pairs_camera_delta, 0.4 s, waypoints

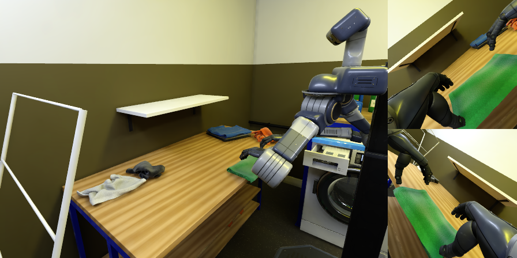R 448 130 1225, -47 82 33, -86 -50 1, 80, tips 15 -1 124, 21 94 126, 4 94 126, -13 95 121, -28 96 107. L 302 180 1072, -23 76 60, 53 62 -58, 80, tips 15 1 125, 21 -94 125, 4 -95 125, -13 -94 122, -28 -95 107. Base. Camera 1354, -3 -96 -28

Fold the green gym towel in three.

R: position x=+23 y=+16 z=-17 rotation rx=+2.7 ry=+0.6 rz=+11.5 thumb thumb_x=+0 thumb_y=+0 thumb_z=+0 index index_x=+0 index_y=+0 index_z=+0 middle middle_x=+0 middle_y=+0 middle_z=+0 little little_x=+0 little_y=+0 little_z=+0 | L: position x=+0 y=-1 z=-1 grip=-1 thumb thumb_x=+0 thumb_y=+0 thumb_z=+0 index index_x=+0 index_y=+0 index_z=+0 middle middle_x=+0 middle_y=+0 middle_z=-1 ring ring_x=+0 ring_y=+0 ring_z=+0 little little_x=+0 little_y=+1 little_z=+0 | base forward=+0 left=+0 turn_left=+0.0
